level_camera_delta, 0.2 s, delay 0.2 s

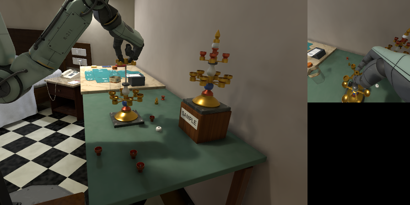R -103 98 699, -19 87 46, 92 0 38, 5, tips 20 38 149, 22 71 150, 8 54 76, -13 51 68. Base. Camera 366, 2 37 93, 100 -5 0

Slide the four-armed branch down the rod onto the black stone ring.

R502509500500493501495t501512497i502488496m500500500r500499500 B500500500
